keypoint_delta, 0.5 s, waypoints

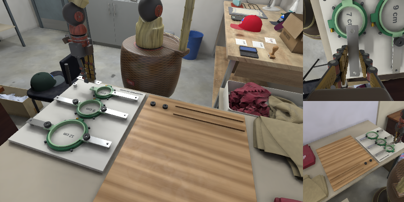R -282 464 719, 1 100 -1, -38 0 -92, 25. Base. Camera 559, 3 64 77, 100 -4 0

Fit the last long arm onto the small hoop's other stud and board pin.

R463526512486500477508500522 B500500500
